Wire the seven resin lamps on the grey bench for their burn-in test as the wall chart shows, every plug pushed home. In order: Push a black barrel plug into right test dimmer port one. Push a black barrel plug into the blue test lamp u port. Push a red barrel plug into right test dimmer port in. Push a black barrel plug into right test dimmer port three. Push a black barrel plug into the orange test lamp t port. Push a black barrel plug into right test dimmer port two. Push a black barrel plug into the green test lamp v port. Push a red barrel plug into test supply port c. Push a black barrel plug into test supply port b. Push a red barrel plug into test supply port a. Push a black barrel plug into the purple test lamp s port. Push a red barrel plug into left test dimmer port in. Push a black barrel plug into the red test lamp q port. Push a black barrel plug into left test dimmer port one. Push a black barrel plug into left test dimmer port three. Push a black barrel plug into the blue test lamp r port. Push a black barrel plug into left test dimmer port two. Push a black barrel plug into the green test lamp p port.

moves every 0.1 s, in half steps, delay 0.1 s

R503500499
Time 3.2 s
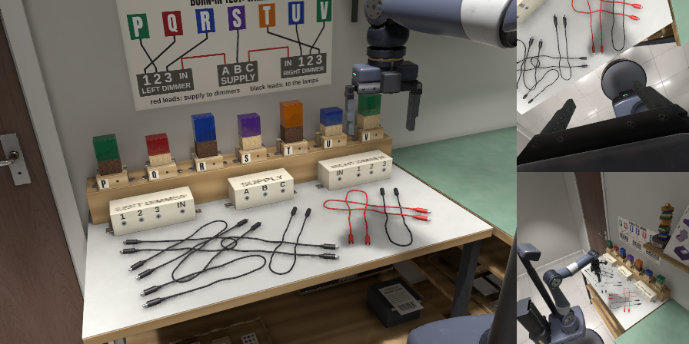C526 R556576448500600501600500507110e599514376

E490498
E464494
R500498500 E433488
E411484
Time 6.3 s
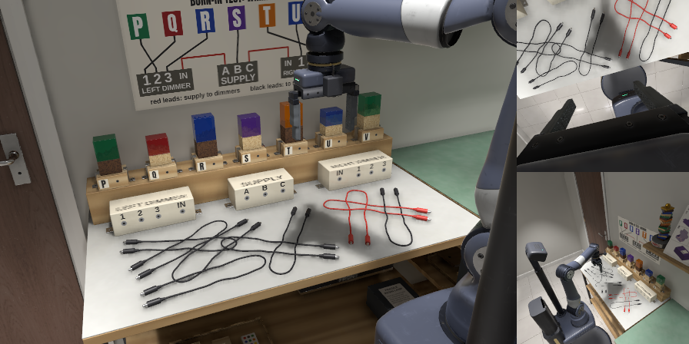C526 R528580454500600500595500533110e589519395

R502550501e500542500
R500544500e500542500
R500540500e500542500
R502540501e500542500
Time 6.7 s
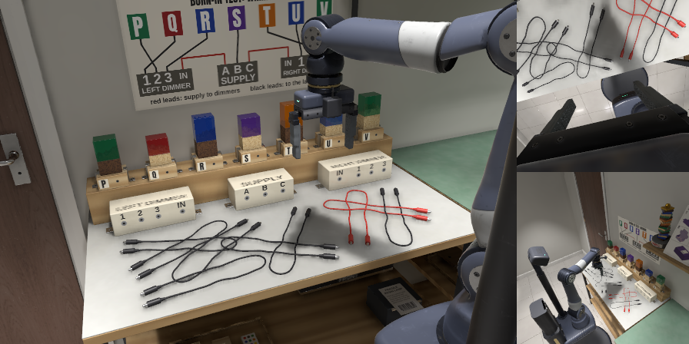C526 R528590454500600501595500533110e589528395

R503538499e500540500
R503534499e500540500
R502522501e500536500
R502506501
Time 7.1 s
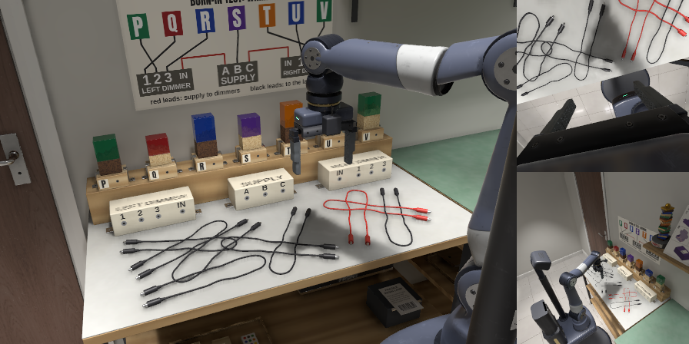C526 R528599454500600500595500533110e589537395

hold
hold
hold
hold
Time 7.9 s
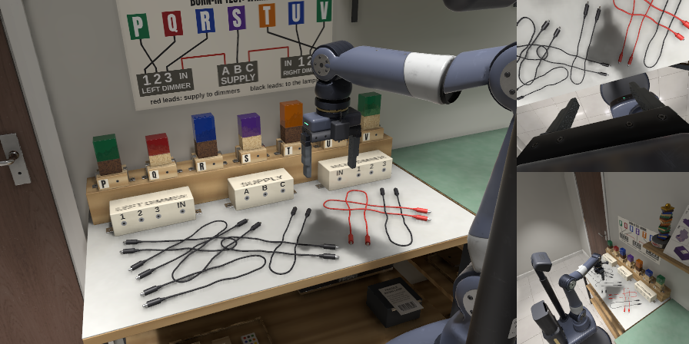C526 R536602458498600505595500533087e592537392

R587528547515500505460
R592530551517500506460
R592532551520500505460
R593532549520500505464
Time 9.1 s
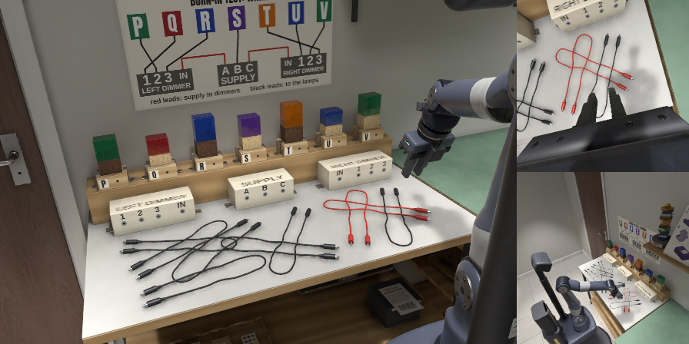C526 R590620488486591539594500533024e594537387

R516506510
hold
hold
R500498500
hold
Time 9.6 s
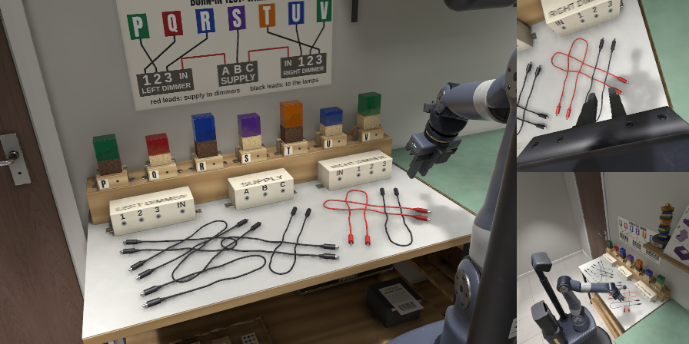C526 R592621489486591540594500533024e594537388

hold
R497506516500506500500
R493512533500512500500
R491516552500520500500
R488520566501526498500
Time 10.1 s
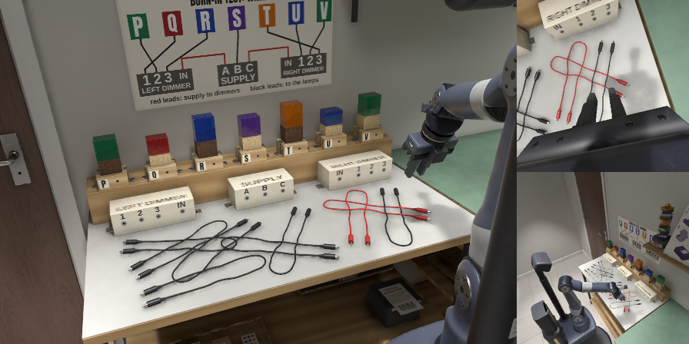C526 R591623494489591540596500527024e594537395

R485526580503528499500
R485528586502530501500
R485528588502532501500
R484526583502530501500
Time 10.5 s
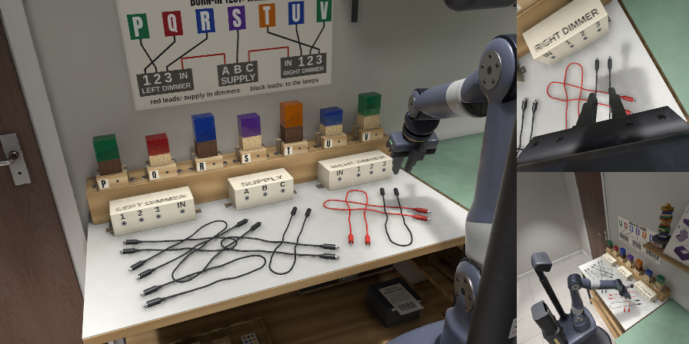C526 R588628511498591542600500505024e592540413

R485522573502526501500
R489516557502522501500
R493510538502516501500
R496508524500510500500
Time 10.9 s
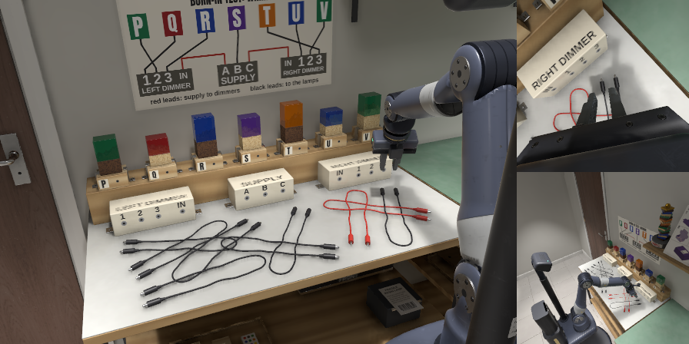C526 R585633526506590543599500486024e590544426

R501504511
R501500503
hold
hold
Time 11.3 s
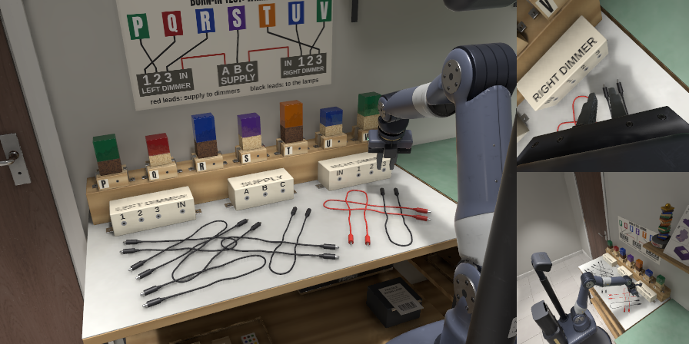C526 R584634528507590542599500484024e589545428

hold
hold
R501498498
R501498496
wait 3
R500516500
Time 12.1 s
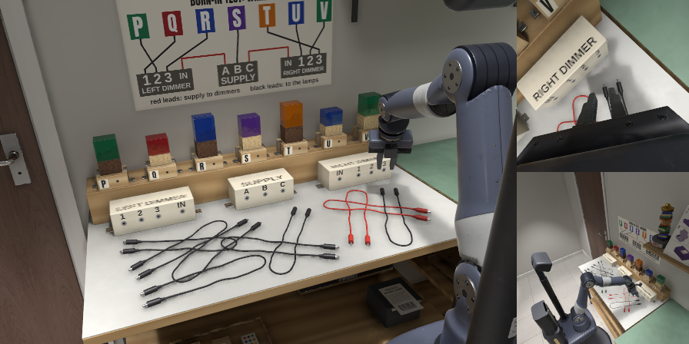C526 R584633528507590542599500484024e589545428

R500534500
R501550503502502501500
R501560503
R500558500500502500500
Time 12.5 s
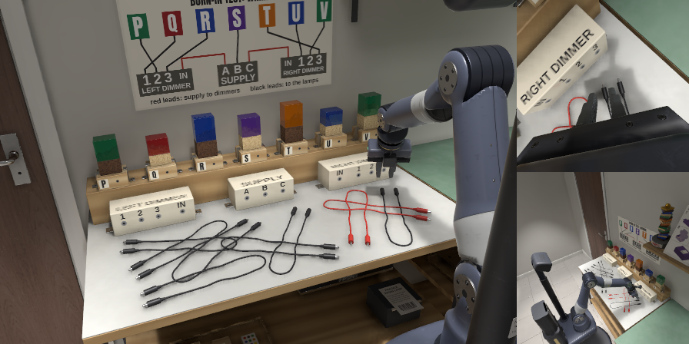C526 R584644529507590543598500483024e589547432

R500550500
R500538500
R500526500500500500476
R501514498
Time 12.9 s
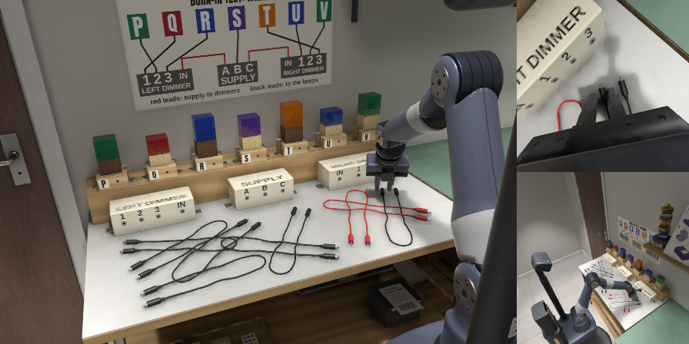C526 R584653529508590542598500482020e588550437

hold
hold
R502494501
R500478500
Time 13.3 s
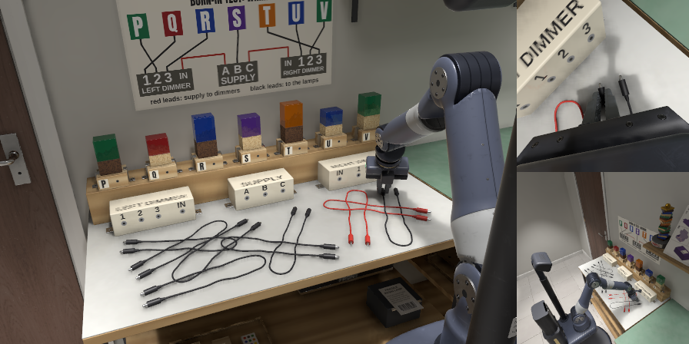C526 R584653529508590542598500482011e588550437

R496460499500494500500
R486454497500478500500
R476454496500462500500
R467464497500450500500
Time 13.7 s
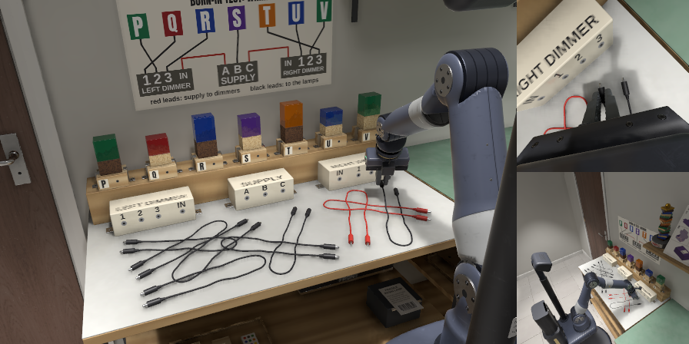C526 R581644529501590543600500497011e589547432

R461478501500446500500
R463500515500454500500
R469516529500468500500
R479520531502484501500
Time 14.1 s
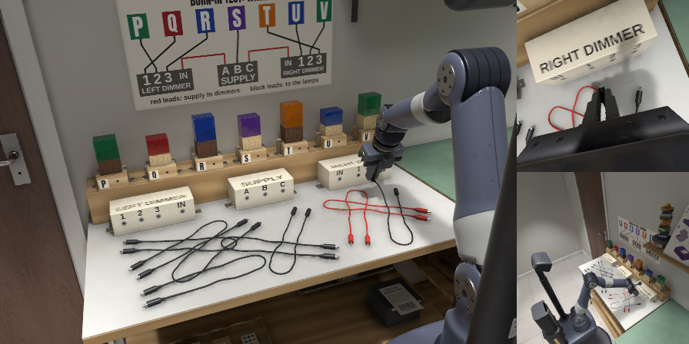C526 R574643532488590541596499530011e589549435

R490516522
R497508509
hold
R500498500
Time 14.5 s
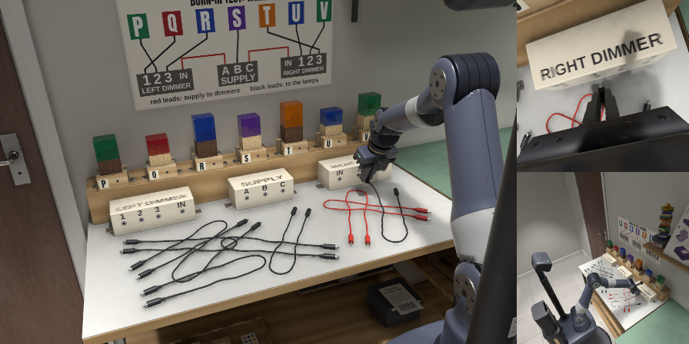C526 R572646535487590542595499532011e588551438

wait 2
R497500509
R495500520497500501500
R494500523
R495498521500500500500
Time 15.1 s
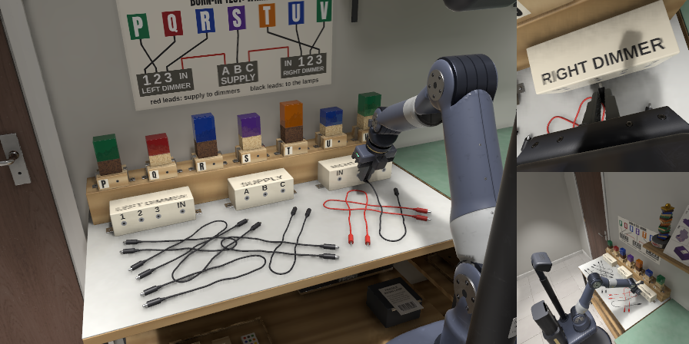C526 R571646538486591540595500532011e588553441

R494498523
R493498525
hold
R497498514
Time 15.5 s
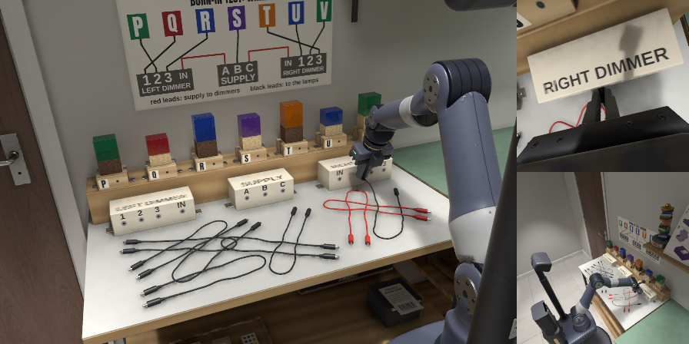C526 R570646540487591538595500532011e587554444

R500498506
R503498499
R503498497
hold
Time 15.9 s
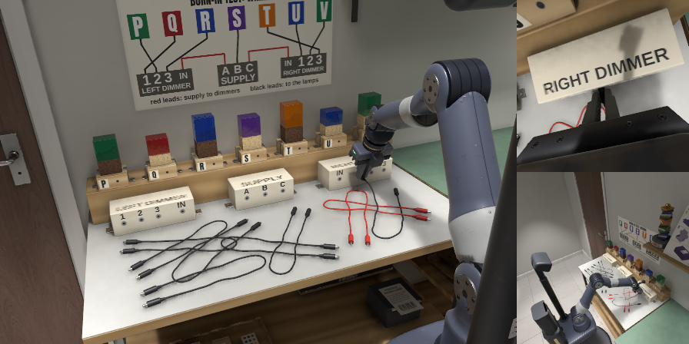C526 R570646540487591540595500532011e587554443

hold
R503498499500500500513
hold
hold
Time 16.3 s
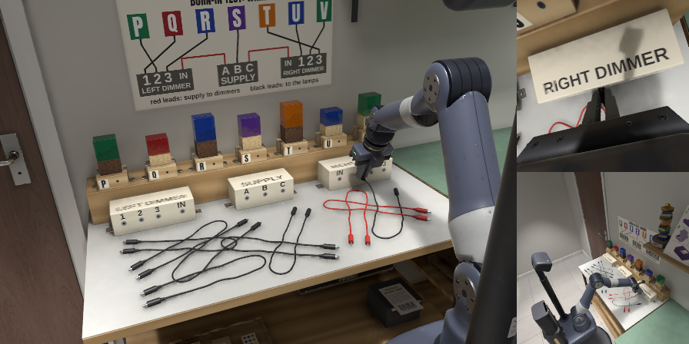C526 R570646540486590540595500532018e587554443

hold
R502486494
R504466489
R515446482500506500500
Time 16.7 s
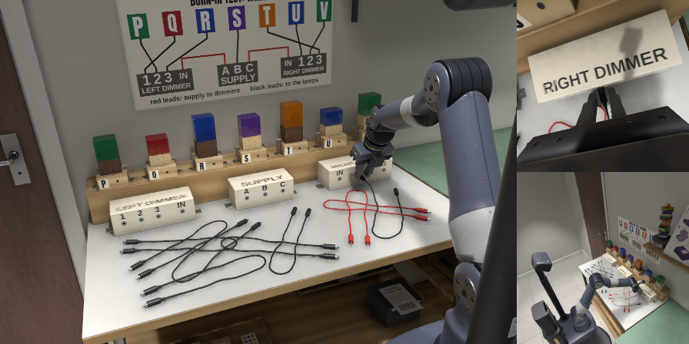C526 R571644540487590540595500532024e588552441

R530432474500516500500
R550436464500530500500
R572458457500544500500
R578484457500548500500
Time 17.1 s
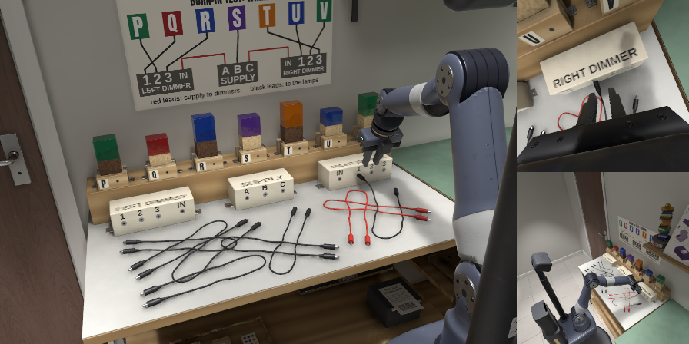C526 R579631533493590542599500516024e590546430

R570504463500542500500
R552514471500532500500
R534514480500522500500
R518510489501512498500
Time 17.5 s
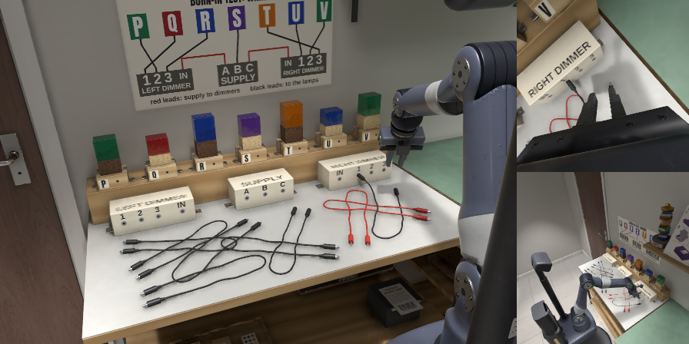C526 R592632526505590543599501487024e592544425

R508504494
hold
hold
hold
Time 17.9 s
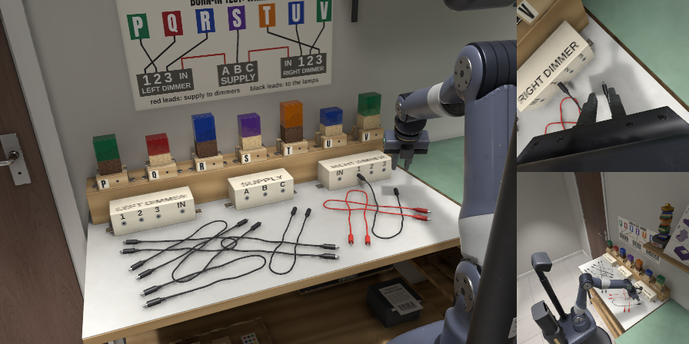C526 R594633525507590543599500484024e592544425

hold
R501516503
R501536504500502500500
R502554507
R501562509
R502560507
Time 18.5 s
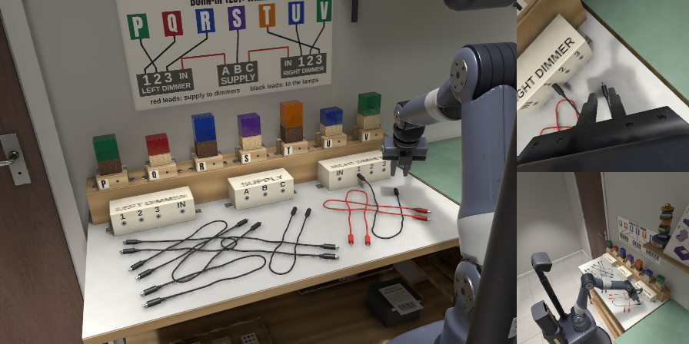C526 R594642527507590542599500483024e592546431

R501552504
R500538500499500502500
R501526498
R503512499500500500500
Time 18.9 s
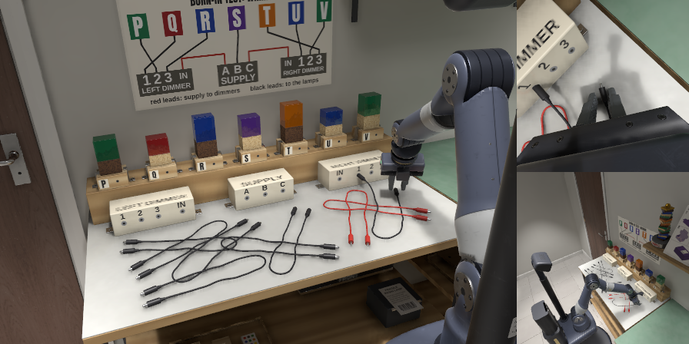C526 R594652528507590542599501483024e592549436

hold
hold
R500500500500500500476
hold
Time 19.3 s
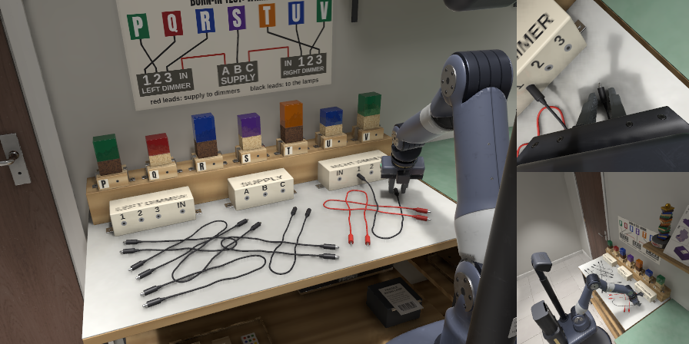C526 R594653528507590542599500483022e592549436

hold
R501498498
R501494498
R498478499
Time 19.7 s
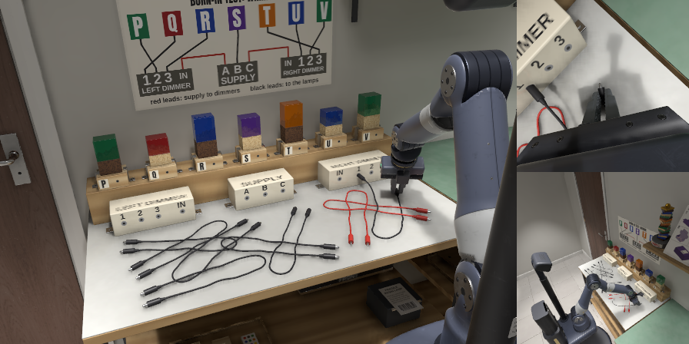C526 R594653528507590542599500483011e592549436

R497458501500498500500
R487436506500494500500
R476422515500488500500
R457418525500482500500
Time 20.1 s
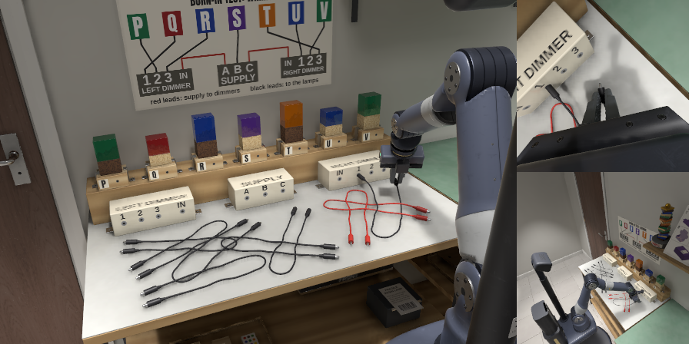C526 R591641530505590542599500488011e592547432

R442426533500474500500
R427450540500468500500
R418470548500464500500
R417476552501462503500
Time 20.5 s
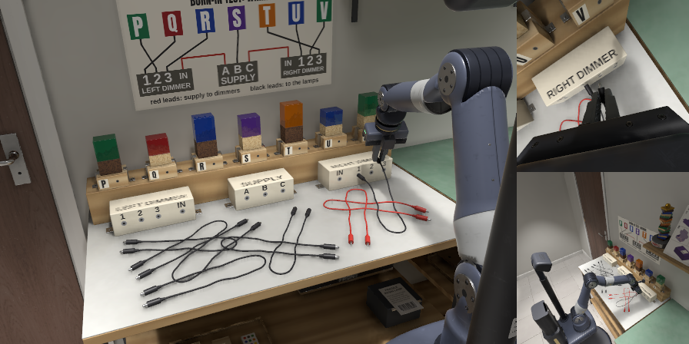C526 R576629538496591542599499511011e588549435

R419472550501464503500
R434476551502474501500
R453484551500484500500
R472494545
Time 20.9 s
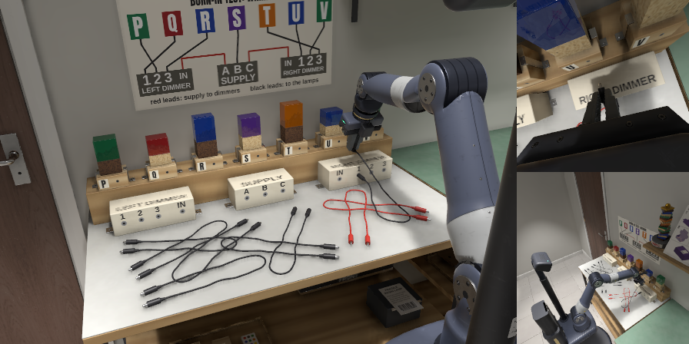C526 R561624550487591540595500530011e584556445

R487502531502498501500
R497502516
hold
hold
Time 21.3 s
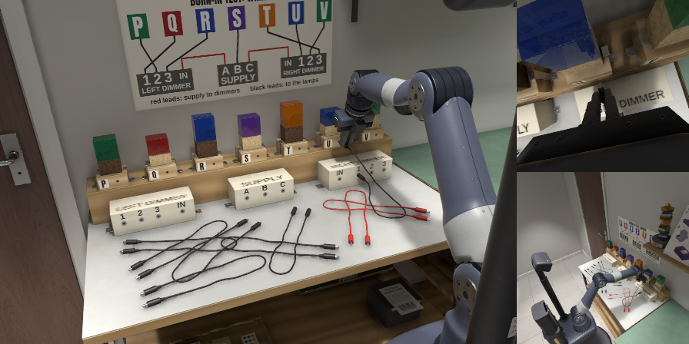C526 R560625554487590541595500531011e583559449

hold
R497496508
R494496517500498500500
R493498521
R493498521
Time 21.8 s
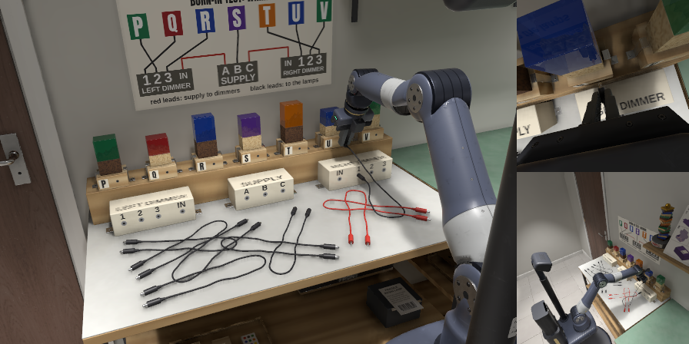C526 R559625557487590541595500532011e582561451

R493496521
R492496523
hold
hold
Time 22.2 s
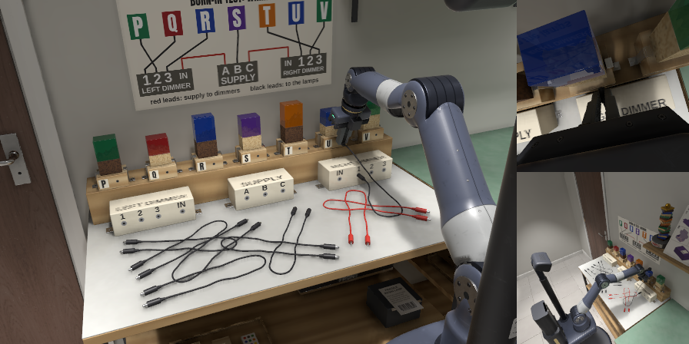C526 R558625559487591538595500532011e581565455

R499496504
R501496496
hold
R501496496
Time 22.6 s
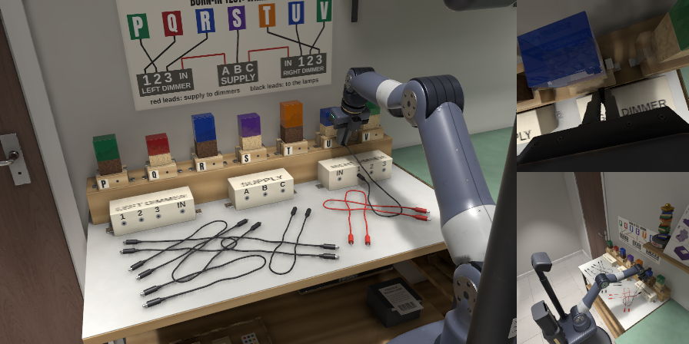C526 R558625559487590540595500532011e581563453

hold
hold
R501496496502500501513
hold
hold
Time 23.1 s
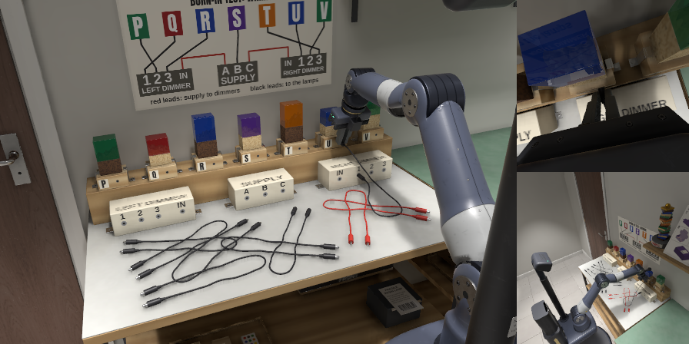C526 R558624559487590541595500532020e582562453

hold
R504490495
R508472484500502500500
R515464469500514500500
